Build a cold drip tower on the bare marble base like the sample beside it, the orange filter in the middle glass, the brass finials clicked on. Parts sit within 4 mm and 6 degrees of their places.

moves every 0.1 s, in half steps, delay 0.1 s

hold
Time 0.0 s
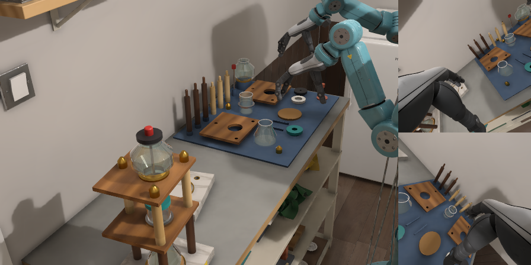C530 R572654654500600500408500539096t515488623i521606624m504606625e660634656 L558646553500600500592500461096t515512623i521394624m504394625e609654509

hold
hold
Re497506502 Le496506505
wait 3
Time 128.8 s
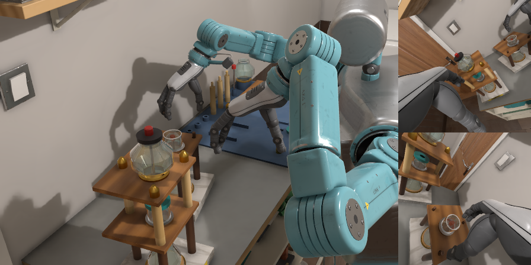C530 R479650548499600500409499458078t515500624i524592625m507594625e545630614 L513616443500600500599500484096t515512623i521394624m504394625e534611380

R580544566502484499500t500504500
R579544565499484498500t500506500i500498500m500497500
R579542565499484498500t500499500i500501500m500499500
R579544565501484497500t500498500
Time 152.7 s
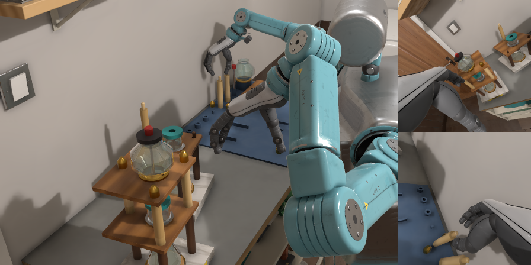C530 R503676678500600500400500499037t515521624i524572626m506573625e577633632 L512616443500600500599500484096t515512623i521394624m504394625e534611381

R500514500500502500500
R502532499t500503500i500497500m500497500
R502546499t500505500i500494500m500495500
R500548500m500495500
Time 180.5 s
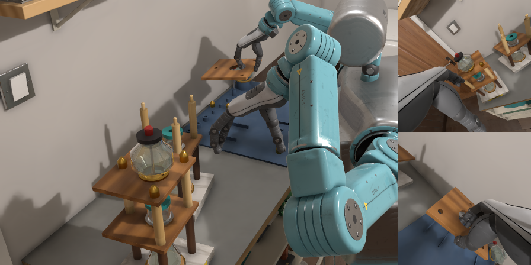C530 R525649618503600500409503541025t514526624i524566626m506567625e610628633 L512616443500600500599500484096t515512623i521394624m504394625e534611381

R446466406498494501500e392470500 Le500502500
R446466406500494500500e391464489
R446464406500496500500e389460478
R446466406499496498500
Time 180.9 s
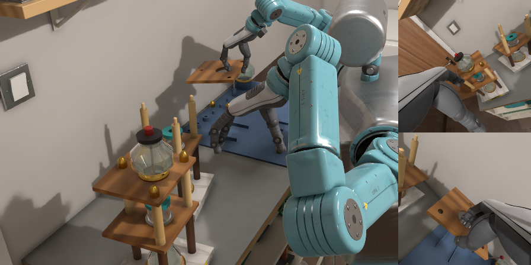C530 R512640596503600499407503537025t514526624i524566626m506567625e580620632 L513616443500600500599500484096t515512623i521394624m504394625e534611381

R447464408t504521494m500490497
R447464408498496501500
R446464406499496503500
R446466406500496500500e421448435
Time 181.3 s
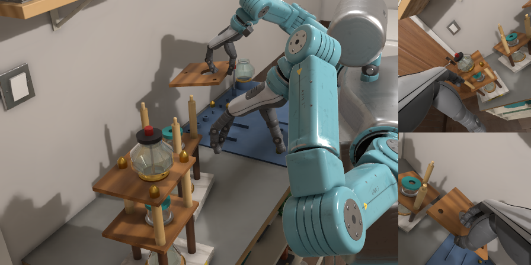C530 R501633576504600499406504535025t515526625i524566626m507567626e558612621 L512616443500600500599500484096t515512623i521394624m504394625e534611381

R446466406500494500500e435442432
R447464408e439450427
R447466408498496501500e440460420
R446466406498496501500
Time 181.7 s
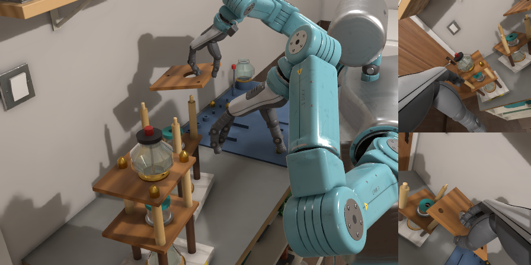C530 R489625556505600499405505532025t515526625i524566626m507567626e544601605 L513616443500600500599500484096t515512623i521394624m504394625e534611381

R447472408500496500500
R453500418501496502500
R464532436499496503500
R478544464
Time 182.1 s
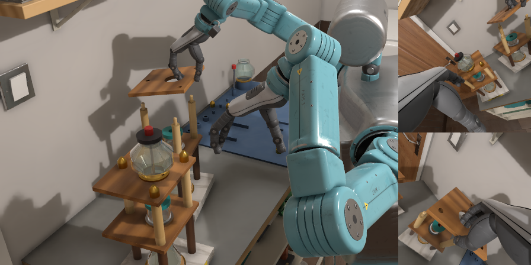C530 R479623537506600499405506529025t515526625i524566626m507567626e534599589 L512616443500600500599500484096t515512623i521394624m504394625e534611381

R492540486
R499524498
hold
hold
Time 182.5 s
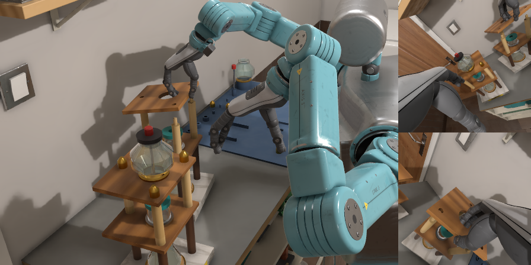C530 R477630534505600499404505529025t515526625i524566626m507567626e533602589 L512616443500600500599500484096t515512623i521394624m504394625e534611381

hold
R502498499502500503500
R502500499504500507500
R502502499505502509500
R502502499505502509500
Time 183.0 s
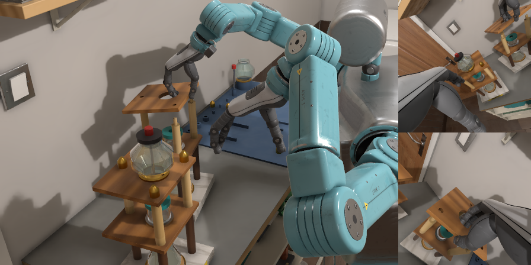C530 R477630534503600500404503529025t515526625i524566626m507567626e533602589 L512616443500600500599500484096t515512623i521394624m504394625e534611381

R502500499505502509500
R502500499505502509500
R502502499504500507500
R502502499504500507500
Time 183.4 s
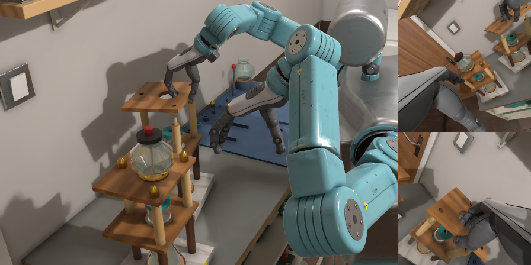C530 R477631534497600503405496530025t515526625i524566626m507567626e533601589 L512616443500600500599500484096t515512623i521394624m504394625e534611381

R500502500504502507500
R502504499504502507500
R502508499e503496501
R500514500
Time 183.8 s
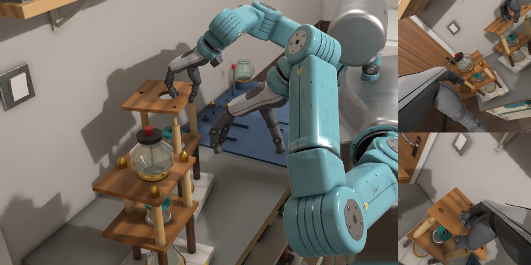C530 R477632534492599507405490531025t515526625i524566626m507567626e533601589 L512616443500600500599500484096t515512623i521394624m504394625e534611381

R500516500
R500514500
R500508500
hold
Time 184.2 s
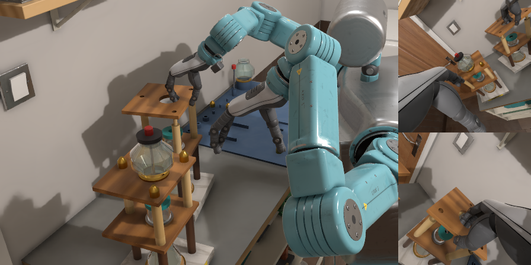C530 R477635534492599507405490531025t515526625i524566626m507567626e533602590 L512616443500600500599500484096t515512623i521394624m504394625e534611381

hold
hold
R500504500
R500508500m499490495
R500510500
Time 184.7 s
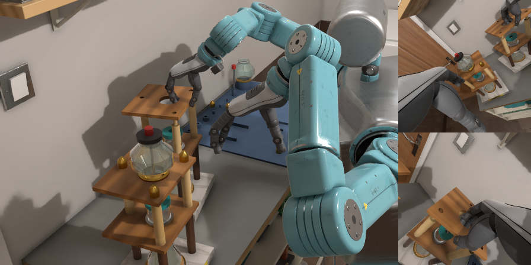C530 R477636534492599507405490531025t515526625i524566626m507567626e533603590 L512616443500600500599500484096t515512623i521394624m504394625e534611381

R500510500
R500508500
R500508500
hold
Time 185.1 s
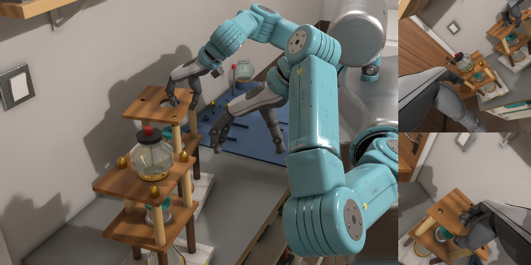C530 R477638534492599507405490531025t515526625i524566626m506567625e533603590 L512616443500600500599500484096t515512623i521394624m504394625e534611381

hold
hold
R502506499
R502512499
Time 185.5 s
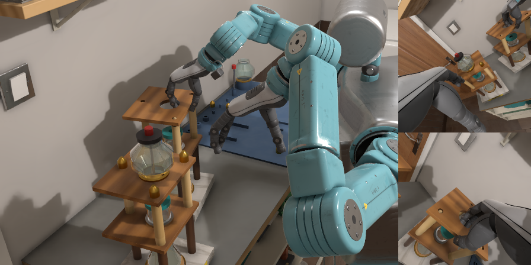C530 R477639534492599507405490531025t515526625i524566626m506567625e532604590 L512616443500600500599500484096t515512623i521394624m504394625e534611381

R500514500
R500510500
R500506500
Rt501521494
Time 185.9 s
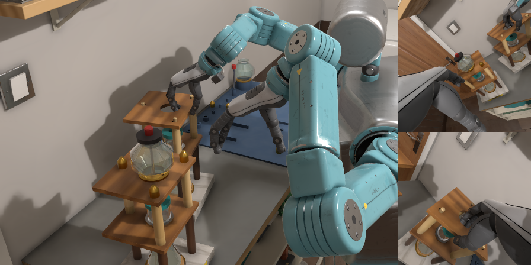C530 R477642534492599507405490531025t515526625i524566626m506567625e532605591 L512616443500600500599500484096t515512623i521394624m504394625e534611381

hold
hold
hold
Rt501511497i499493498m500495498
Rt501500500i500499500m500499500
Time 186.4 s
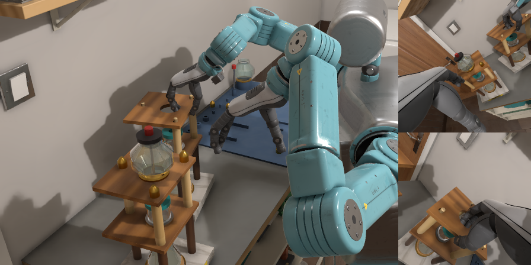C530 R477642534492599507405490531025t514526625i524566626m506567625e532605591 L512616443500600500599500484096t515512623i521394624m504394625e534611381

Rt500499500i500501500m500501500
Rt500499500i500502500m500502500
Rt500499500i500502500m500502500
Rt500498500i500503500m500503500
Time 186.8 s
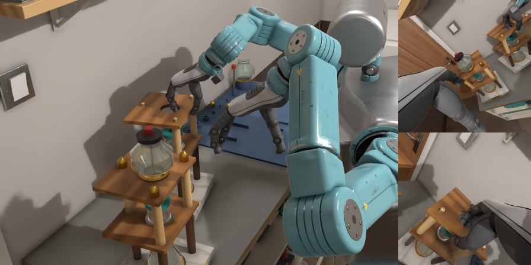C530 R477641534492599507405490531030t514524625i524568626m506569625e532605591 L512616443500600500599500484096t515512623i521394624m504394625e534611381

Rt500493500i500508500m500507500
Rt501495500i500506500m500505500
Ri500504499
hold
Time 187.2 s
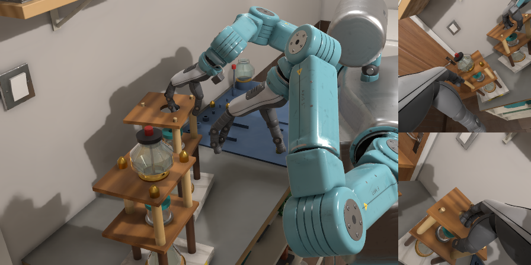C530 R477641534492599507405490531041t515519625i524575625m506575625e532605591 L512616443500600500599500484096t515512623i521394624m504394625e534611381

hold
hold
R500490500
R500472500
R505446504500496500500t500504499m500499500
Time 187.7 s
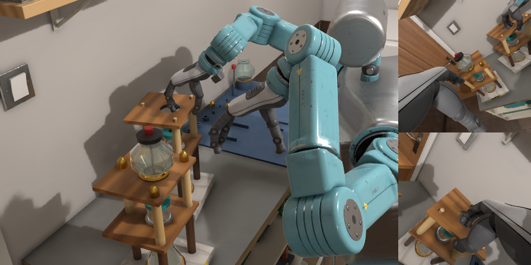C530 R477640534492599507405490531041t515519625i524575625m506575625e532605591 L512616443500600500599500484096t515512623i521394624m504394625e534611381

R513424511500490500500t500510498i499497499m500496499e522462510
R527428521500482500500t500503500i499499500m500499500
R543454532501472497500t500508499i499496500m500497499
R551488542501466497500t500496501i500499501m500500501
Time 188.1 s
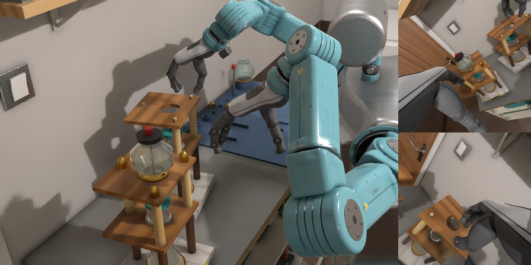C530 R481626537491599506403490521034t515524624i524574625m506573625e536599593 L513616443500600500599500484096t515512623i521394624m504394625e534611381

R552514543501464497500
R552530543501464497500
R553538541501464497500
R553540541500464496500
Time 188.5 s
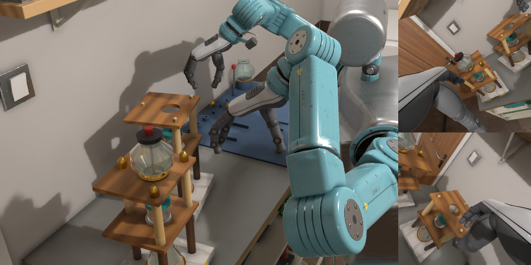C530 R494630547491600504401492491036t515521624i524573626m506573626e548607613 L512616443500600500599500484096t515512623i521394624m504394625e534611381

R552542543500464496500
R552542543501464497500
R553542541501464497500
R553540541500464496500
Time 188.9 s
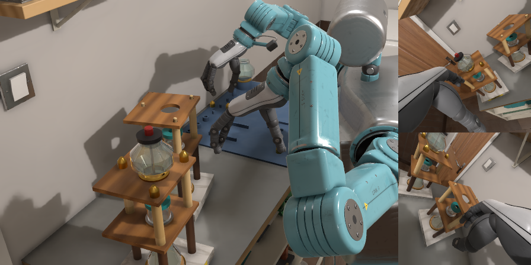C530 R504638555492600502406493468036t515521624i524573626m506573626e559615623 L512616443500600500599500484096t515512623i521394624m504394625e534611381

R551540542500464496500
R551542542502464496500
R551540542501464497500
R551540542501464497500
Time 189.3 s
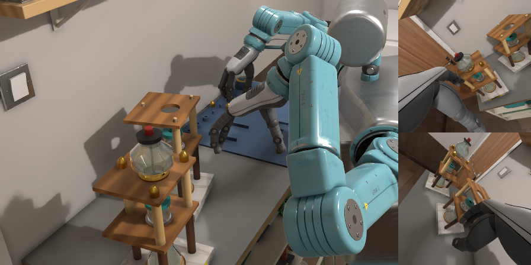C530 R516648565494600501419496441036t515521624i524573626m506573626e581624633 L512616443500600500599500484096t515512623i521394624m504394625e534611381

R552542543501464497500
R554542542502464496500
R553540541502464496500
R551540542501462497500
